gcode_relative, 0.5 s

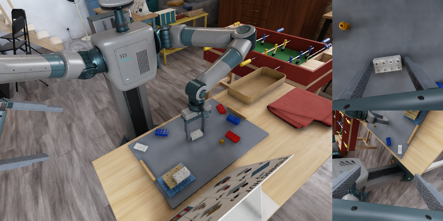R 510 -444 386, -33 66 -67, 23 -63 -74, 128. L 522 69 31, 0 0 -100, -13 -99 0, 78. Camera 989 -353 732, -66 38 -65, 57 82 -10

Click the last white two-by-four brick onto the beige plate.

T2 G91 G1 X0.0 Y0.4 Z-0.8 A0.0 B0.0 C0.0 S50.5
